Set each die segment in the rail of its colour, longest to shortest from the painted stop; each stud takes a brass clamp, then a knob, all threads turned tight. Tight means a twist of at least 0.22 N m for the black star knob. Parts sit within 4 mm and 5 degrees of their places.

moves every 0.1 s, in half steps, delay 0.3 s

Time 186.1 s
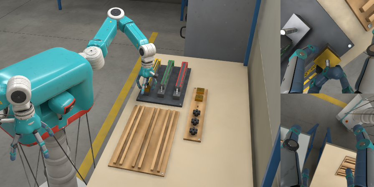C535 R409682442499600500565500576126t500427623i572500623m500572623r428500623e341650429 L505740615498600493476493403072t500602602i535500626m500517579r464500626e463664673

hold
hold
L498480501
L501462502
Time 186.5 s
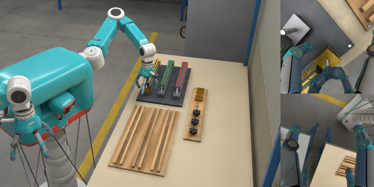C535 R409682442499600500565500576126t500427623i572500623m500572623r428500623e341650429 L505740615498600493476493403072t500602602i539500624m500517579r461500624e463664673

L513450499
L530448495
L559462488500502500500
L584482482
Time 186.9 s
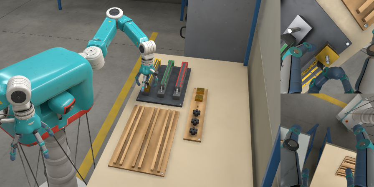C535 R409682442499600500565500576126t500427623i572500623m500572623r428500623e341650429 L506733615498600493476493403072t500602602i539500624m500517579r460500623e462664673

L597494481500502500500
L597498481500502500500
L595498482
L597498481499502498500
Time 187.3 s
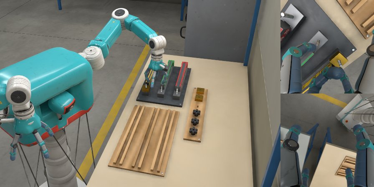C535 R409683442499600500565500576126t500427623i572500623m500572623r428500623e341650429 L523728612498600493475493403072t500602602i539500624m500517579r460500623e475664668

L597498481
L595498482
L596498483502502499500
L598500482e561512428
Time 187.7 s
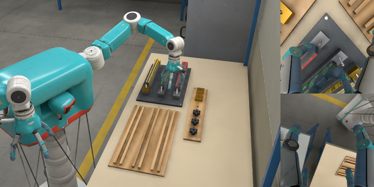C535 R409682442499600500565500576126t500427623i572500623m500572623r428500623e341650429 L545729607497600493474493404072t500602602i539500624m500517579r460500623e491666657

L595508482499502498500
L589514483
L563534491
L536548493
